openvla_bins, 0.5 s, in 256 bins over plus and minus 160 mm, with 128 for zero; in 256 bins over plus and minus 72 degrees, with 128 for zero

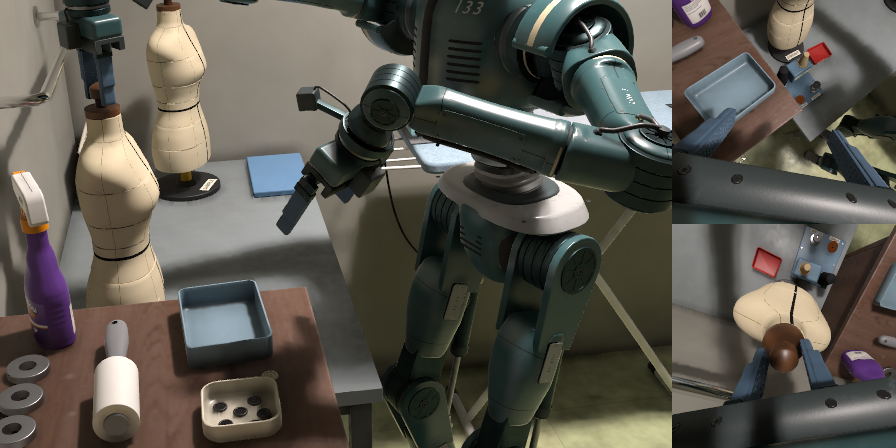R -354 -196 1396, 3 90 42, 65 31 -70, 39. L -25 -22 1214, -43 60 68, 63 -35 70, 110. Base. Camera 872, -3 -90 -42

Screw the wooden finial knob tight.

128 128 128 128 127 127 0 128 128 128 128 128 128 255 128 128 128
